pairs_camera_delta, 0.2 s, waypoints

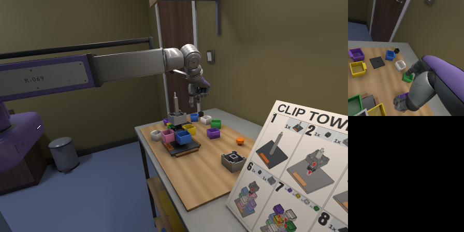R 97 -60 770, -1 93 37, 50 -31 81, 35, tips 15 10 122, 15 85 123, 6 36 86, -8 31 78, -18 33 70. Base. Camera 395, -10 -94 -34

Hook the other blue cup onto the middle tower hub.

position x=+7 y=+3 z=+69 rotation rx=-3.9 ry=-6.3 rz=-10.7 thumb thumb_x=+0 thumb_y=+0 thumb_z=+0 index index_x=+0 index_y=+0 index_z=+0 middle middle_x=+0 middle_y=+0 middle_z=+1 ring ring_x=+0 ring_y=-1 ring_z=-1 little little_x=+0 little_y=+0 little_z=+1 | base forward=+0 left=+0 turn_left=+0.0
